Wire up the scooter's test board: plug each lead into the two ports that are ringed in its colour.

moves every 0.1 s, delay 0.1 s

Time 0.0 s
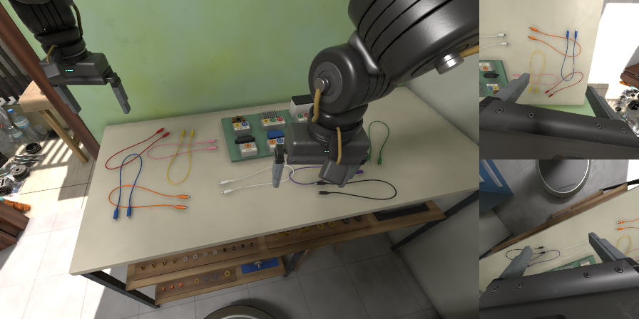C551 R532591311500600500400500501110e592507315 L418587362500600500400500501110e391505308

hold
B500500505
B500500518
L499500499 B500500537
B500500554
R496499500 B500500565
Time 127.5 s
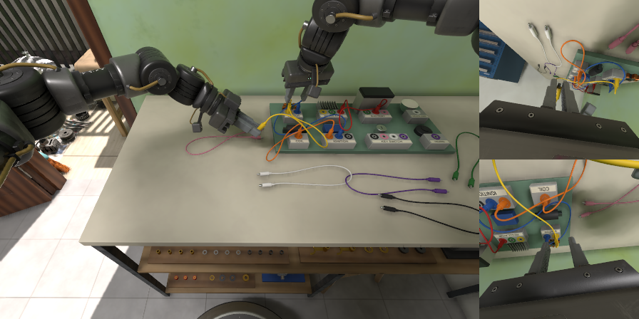C550 R541598387494594533402500481037e586522324 L515605364586547483517505598011e409558330

R485487442499471500500e530484483 L524493517497500460500
R484491447500472501500e524491487 L521496509498499472500
R484495455500475501500e519495490 L517499504498499484500
R485500471500481501500 L510500501499499493500
R487503485500488501500 L505501500
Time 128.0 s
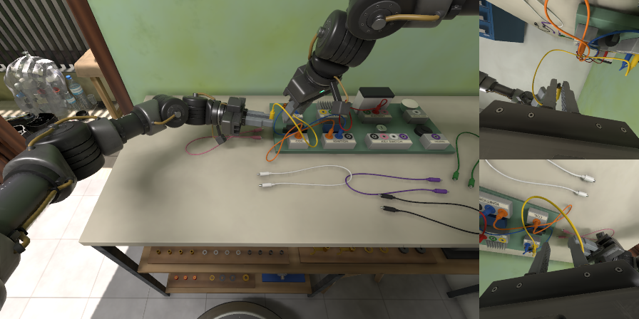C551 R533593363481594528418501442037e599515317 L524602370598502481519500598011e416584327

R491504496
hold
hold
hold
hold
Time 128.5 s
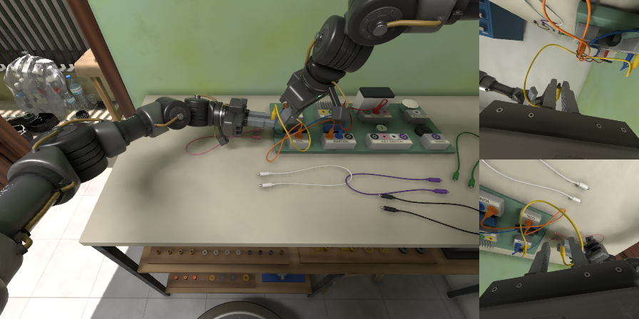C551 R531594361478594527422500437037e600516317 L525602369598500482518500598011e418586326

hold
R500501506499492499492
R500503511499482499500
R498504515499469499500
R495505515499460499500e491503505
R490506514500457500500
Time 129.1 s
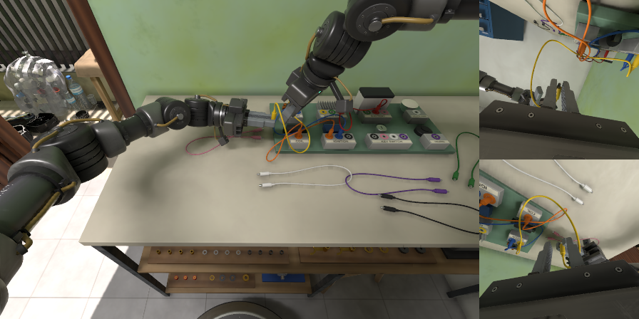C551 R531595365475594521436500423029e600518318 L525602370598500482518500598011e418586326

R485507512501461502500
R484508508501475502500
R487507505501489501496
R492504502
hold
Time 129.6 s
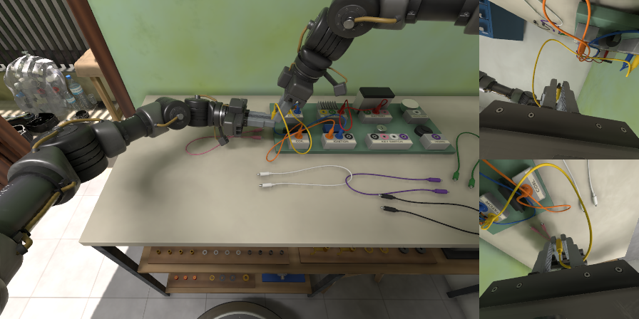C551 R525598369467594506481500402029e592520321 L525602369598500482518500598011e418586326

hold
R500500499500500500475
hold
hold
hold
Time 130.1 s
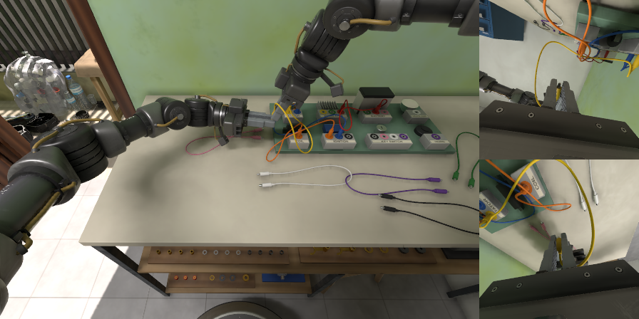C551 R524599370467594506481500402011e592520321 L525602369598500482518500598011e418586326

hold
hold
L500499501500500500513
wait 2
L500500500
hold
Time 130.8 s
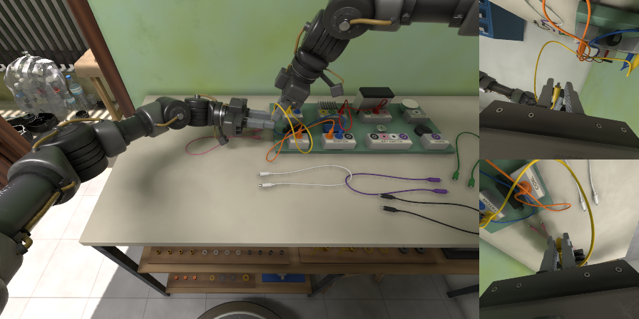C551 R524599370467594506481500402011e592520322 L525602370598500481519500598024e418585326

hold
R504500501 L495500500
R512500504 L487500502
R524500511500504500500 L471498504
R538501521500510499500 L453496505
R547502531499516499500 L438488500
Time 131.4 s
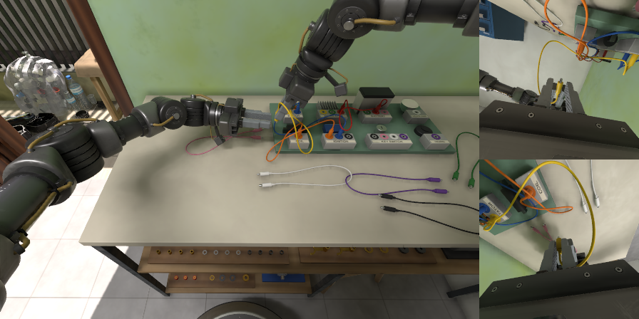C551 R528599371467594507480500402011e594521321 L521602370598500482518500598024e415585326

R551503538500520499500e510504498 L433479490
R552505542500522499500 L433469480e435483477
R552507543501523499500 L434464474e434480471
R552510544501523500500 L436461470
R550514544501522500500 L438461469
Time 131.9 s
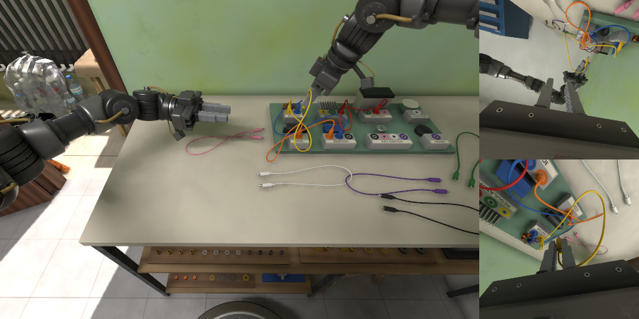C551 R551601388471594515452499412011e598524320 L491592366598500482518500598024e388579317

R546519542501520500500 L442462470
R540524537501515500500 L447465473
R529525527501510500500 L459471478
R517523517 L471479484
R507517508 L484488490
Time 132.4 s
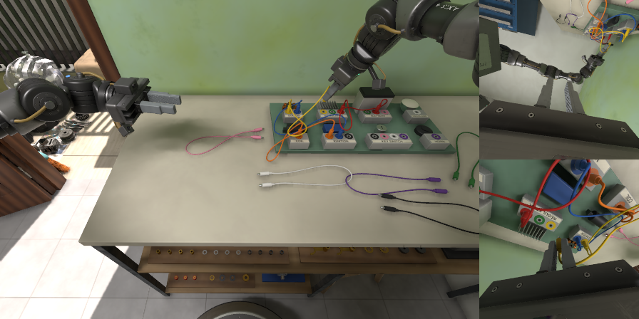C551 R572609405476594523429499429011e593534325 L465576353598501482518500598024e366571301

R502509503501500500500
hold
hold
hold
hold
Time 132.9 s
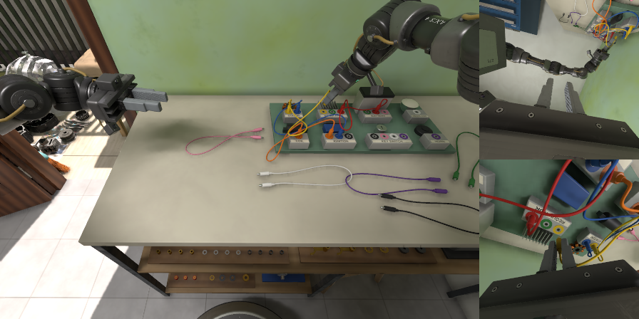C551 R573614407476594525428500430011e592538326 L461573351598500482518500598024e363570298

R499504498
R500509497
R500512497
R501510499
R500509500
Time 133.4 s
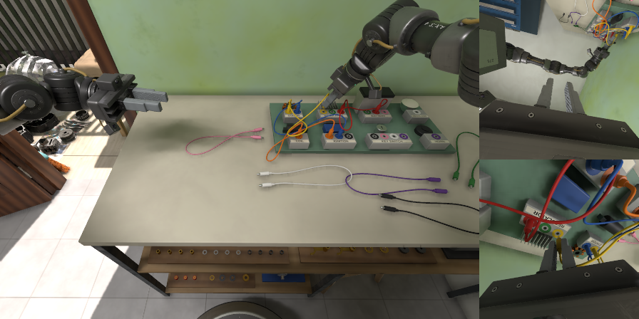C551 R573617407476594524428500430011e593539326 L461573351598500481519500598024e363570298

R500508500
R500509499
R501511498
R502517498
R502521498
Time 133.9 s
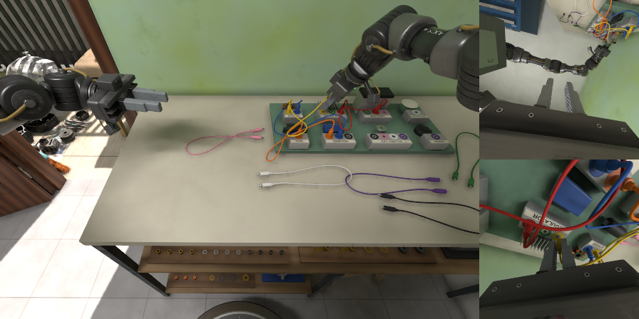C550 R574619407476594526428501430011e594541327 L461573351598500481519500598024e363570299

R501518498
R500517499
R499515500
R499513501 L501500502
R499509500
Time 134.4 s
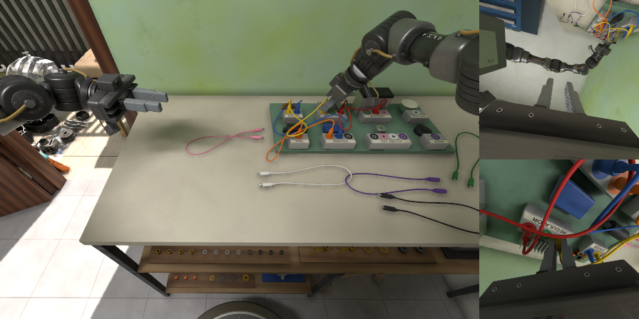C550 R574621407476593526428501430011e595543327 L461573351598500481519500598024e363570299

R499506500
R500505500
hold
hold
hold
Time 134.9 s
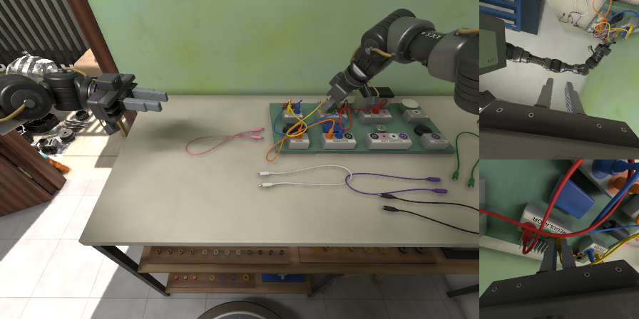C550 R574621407476594525428500430011e594543327 L461572351598500481519500598024e363570299

hold
R499503500499500500510
R499501500499500500507
hold
R500498499
R502491497
R505481494
